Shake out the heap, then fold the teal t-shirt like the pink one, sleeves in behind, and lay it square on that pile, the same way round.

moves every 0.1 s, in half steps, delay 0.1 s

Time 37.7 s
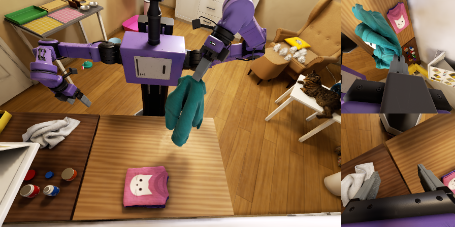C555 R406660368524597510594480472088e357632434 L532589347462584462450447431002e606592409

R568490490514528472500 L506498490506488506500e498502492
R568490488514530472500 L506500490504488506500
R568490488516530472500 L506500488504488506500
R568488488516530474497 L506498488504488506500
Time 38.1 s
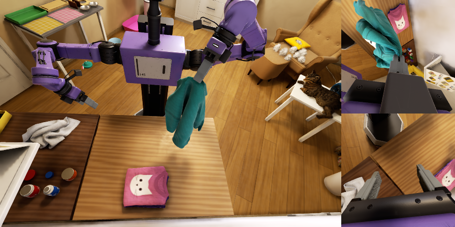C555 R418658366541590513583469455084e358631430 L533589345462585463456448426002e606592408

R566488488516530474500 L506498490506488506500
R566488486514530472500 L506498490506488506500
R566488486514530472500 L508498490506488506500
R566488486514528472496 L508498488506490506500
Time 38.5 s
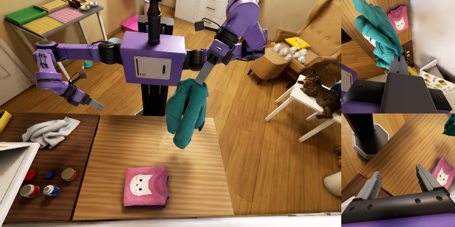C555 R429657363556582512569462438081e358631428 L534588343462585463463449422002e605592408

R566488486516528474500 L506498488506490506500
R566488486516528472500 L506498488506490506500
R566488486516530472500 L506498488504488504500
R566488486514530472496 L508498490504488504500
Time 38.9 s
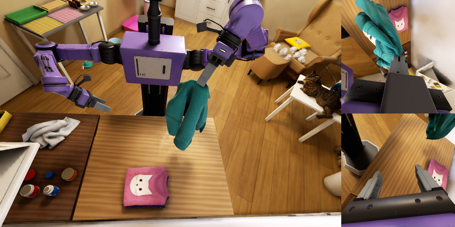C555 R440655361570571509551459424077e358631426 L535588341462585463470451418002e605591408

R564488484514530474500 L506498490504488504500
R564488484514530474500 L506498490506488506500
R564486484516530472500 L506498488506488506500
R564488484516530472497 L508498488506488506500
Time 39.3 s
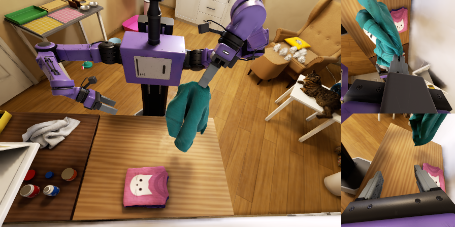C555 R451653358581559501530460414073e358632425 L536588339462585463477453415002e604591408

R564486484516530472500 L506498488506488506500
R564488484514530474500 L506498488506488506500
R562488484514530474500 L506498488506488506500
R562488484514530472496 L506498490506488506500
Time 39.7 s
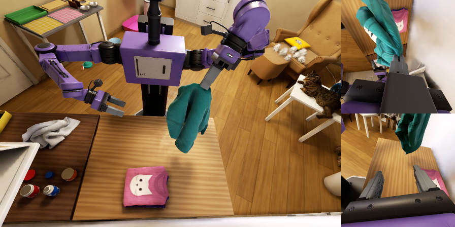C555 R463650355589544490506466406070e359632423 L537588337462585464485455412002e603590407

R562486482516530472500 L506498490504488506500
R562486482516530472500 L506498490504488506500
R560488482516530474500 L508498488504488506500
R560488482514530474497 L508498488506490506500
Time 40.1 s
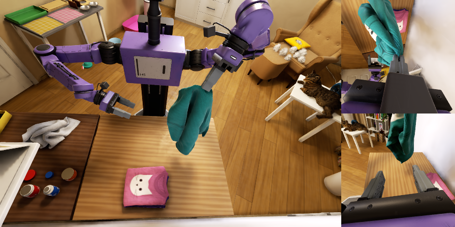C555 R472649352592533479487474404066e359632420 L538587335461585463492457410002e603590407

R560488482514530474500 L508498488506488506500
R562486484514528472500 L506498490506490506500
R558488492514522476500 L506498490504490504500e498502492
R544490492510518480500e540388456 L504498492504492504500
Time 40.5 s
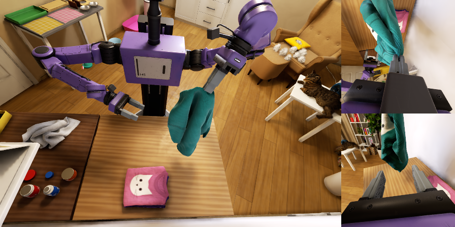C555 R482647348591521465468485406063e362630413 L539587333461585464499460408002e603589407

R532492492508516484500e544380466 L504500494504492502500
R524494488508518486497e548392470 L504500494504494504500
R524494488508518486500e548420468 L504498496502494502500
R522498488508516490500 L502498496502494502500
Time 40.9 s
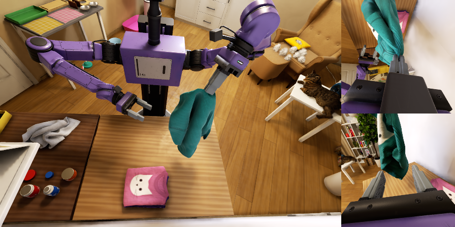C555 R489645347590513457458495410061e368612406 L540587332461585464504463407002e602590406

R516498492504510494500
L500500498
hold
hold
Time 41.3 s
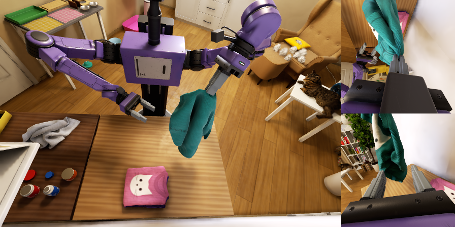C555 R492645345587510451451500413060e374605402 L540587331461585464506464407002e602589406

hold
hold
hold
hold
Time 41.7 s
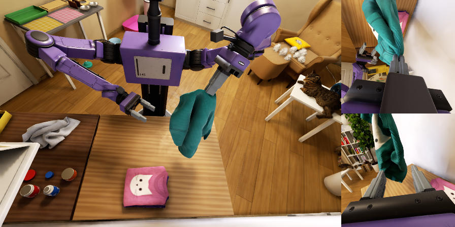C555 R492645345587510451451500413060e374605402 L540587331461585464506464407002e602589406

hold
hold
hold
R512500496500502498503
R528500492500504498509
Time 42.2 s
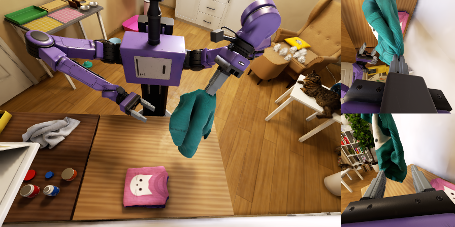C555 R492645345587510451451500413061e374605402 L540587331461585464506464407002e602589406

R550498484498506496500
R564496476496508496506
R574496470496510494500 L502500500500500502500
R574496466496510494500
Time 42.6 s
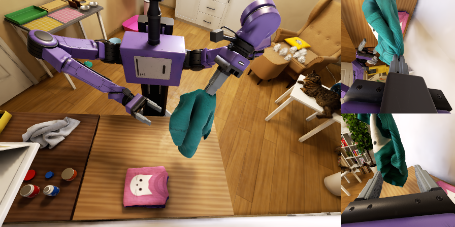C555 R500644342585508448448500414075e382600395 L540587331461585464506464407002e602589406

R574498464498508496500e594474448
R572498462498506496500
R570500460
R566500458
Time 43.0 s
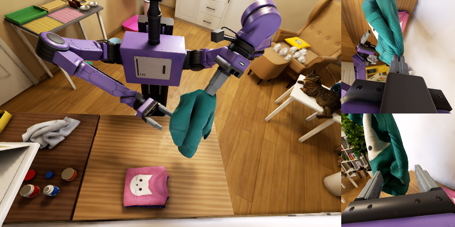C555 R513644336583505444444500417075e397596385 L540587331461585464507464407002e602590406

R556500462
R544500468
R526500480
hold
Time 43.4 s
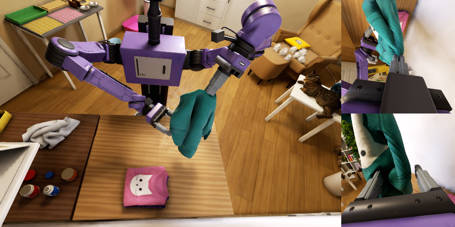C555 R523644329583504444444500417075e409597379 L540587331460585464507464407002e602590406

hold
hold
hold
hold
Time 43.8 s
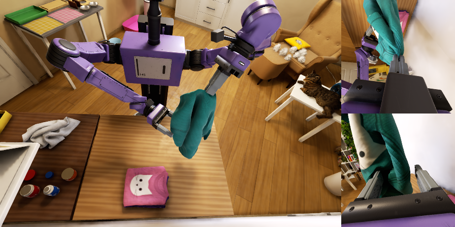C555 R523644329583504444444500417075e409597379 L540587331460585464507464407002e602590406

hold
hold
hold
hold
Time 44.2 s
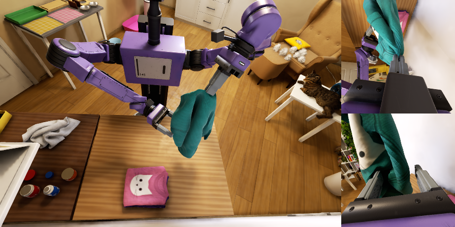C555 R523644329583504444444500417075e409597379 L540587331460585464507464407002e602590406

hold
hold
hold
hold
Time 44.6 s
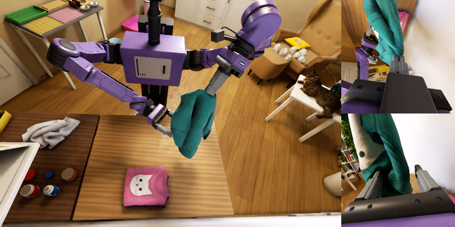C555 R523644329583504444444500417075e409597379 L540587331460585464507464407002e602590406

hold
hold
hold
R500500502500500500460
hold
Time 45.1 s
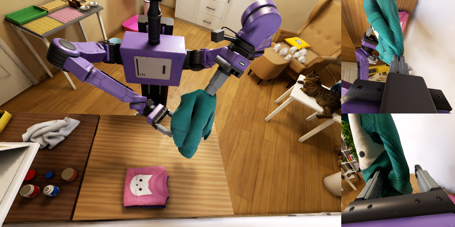C555 R523644329583504444444500417070e409597379 L540587331460585464507464407002e602590406

hold
hold
R500500500500500500490
R500500500500500500490
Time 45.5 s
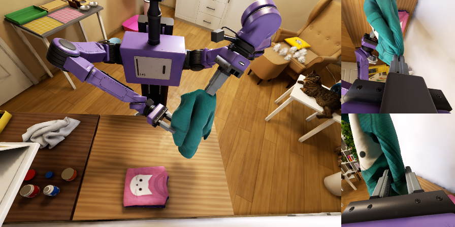C555 R523644329583504444444500417025e409597379 L540587331460585464507464407002e602590406

R500500500500500500490
R500498500500500500490
R500498500500500500492
R500498500500500500492
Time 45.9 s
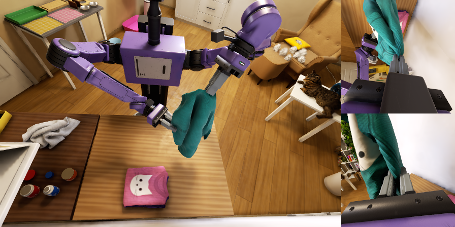C555 R523644329583505444444500417010e409597379 L540587331460585464507464407002e602590406

hold
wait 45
R488494502500498506500 L502500502
R476488502500498514500 L504500502
R458476504500494524500 L506500504
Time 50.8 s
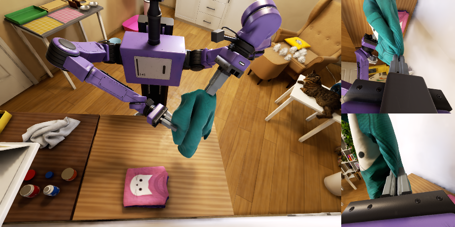C555 R522644329583506444444499417007e409597379 L540587331460585464507464407002e602590406

R446468506500492532500 L508502506
R440458508500490538500 L510504508
R438456508500490540500 L510504508
R444454508502490540500 L510504508502500500500
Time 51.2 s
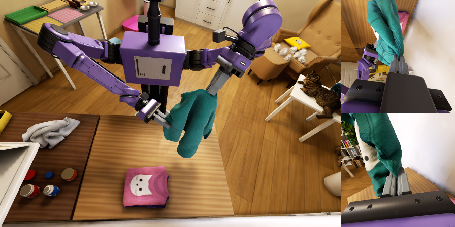C555 R513638330583521448449490415007e402589388 L541588332460585464506464407002e603590406

R446452506502490540500 L510506506
R452450504500490540500 L510508506
R456448504500490540500 L510508506
R460446504500490540500 L512506506
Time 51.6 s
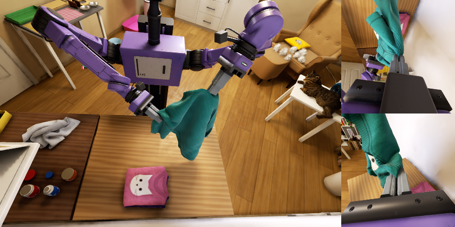C555 R504629331578542454459479411007e396580403 L543589333460585465506464407002e605591408

R464444506500490540500e500478538 L512506506
R468442508500490540500 L512508506
R470440506500490540500 L510508508
R470436508502490538500 L508510508
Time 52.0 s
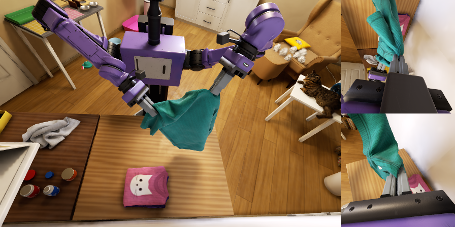C555 R499621332570557457468471410007e396577408 L545590334460585465506464407002e606592408

R472432508502490540500 L510510508
R474430510500490540500 L510510506
R478426510500490540500 L510512506
R480426510500490540500 L510512506
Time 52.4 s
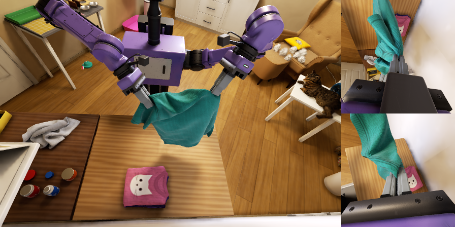C555 R494609333558572462481466408007e400573412 L547592335460585465506464407002e608594410

R482424510500490538500e550480500 L510512506
R486434508500490534500 L508512506
R490448506500492526500 L506510504
R494470504 L504506502
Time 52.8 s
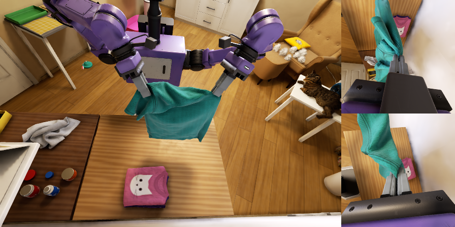C555 R491596335542584465495464407007e410569412 L548594336460585465506464407002e610596411

R498486502
R498496500500500502500
hold
R500500500
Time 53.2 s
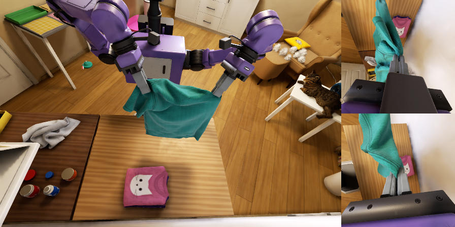C555 R491594335540585466496464407007e411568412 L549594336460585465506464407002e610596411

hold
hold
hold
hold
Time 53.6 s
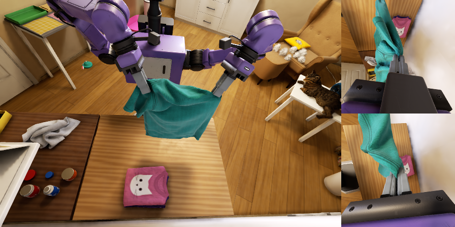C555 R491595335540585466496464407007e412568412 L549594336460585465506464407002e610596411

hold
hold
hold
hold
hold
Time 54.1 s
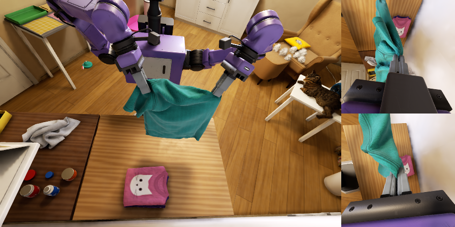C555 R491595335540585466496464407007e412568412 L549594336460585465506464407002e610596411

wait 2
R492496496 L488508498500498506500
R484492492 L474518492498496512500
R474488486 L454534486498494524500
R468486480 L438542480498492532500e518538492
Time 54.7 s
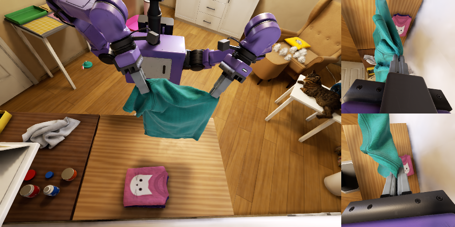C555 R489594335540585465496464407007e411568412 L546596335458583464509464407002e611597411

R464484478 L430548478498490538500
R462482476 L426548476498490540500
R462480478 L426548478496490540500
R462480480 L426546478496490540500
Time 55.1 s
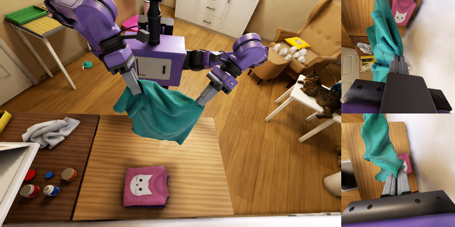C555 R483591331540585466496464407007e410570411 L535604332444573461521467408002e613603410

R464482480 L426546480496490540500
R464484480 L426544478498490540500
R466484478 L426542478498490540500
R466484478e492508486 L426540478498490540500
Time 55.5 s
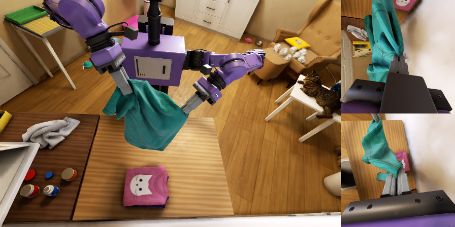C555 R477588328540585466496464407007e408570410 L522612328431558456533472410002e615608409

R468484480 L424540480496490540500
R468484482 L424540480496490540500
R468484482 L424540480496490540500e486486480
R470484482 L424538480498490540500e474462480
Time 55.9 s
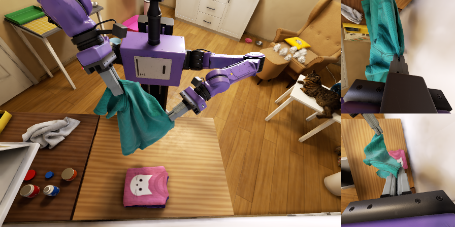C555 R472586324540585466496464407007e407572408 L510619325423541452544479412002e615610406

R470484482 L424536482498490540500e458434480
R470484482 L426534482498490540500
R470486482 L428534482498488538500e426416466
R472486482 L432532482498488538500
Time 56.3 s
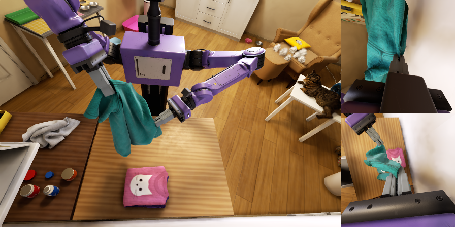C555 R467583321540585466496464407007e407573406 L497625322418522447552490415002e609602402

R478488484 L444528482498488532500e438470448
R484490488 L456522484498492526540e456494452
R492494494 L474512490498494516540e476504468
L488504496498498508540e488502484
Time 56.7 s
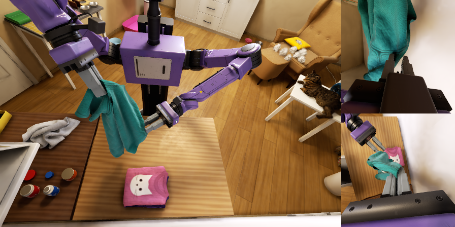C555 R463581319540585466496464407007e408573404 L487630319418507443557499418036e598595395

Le498502496
hold
L500500502
hold
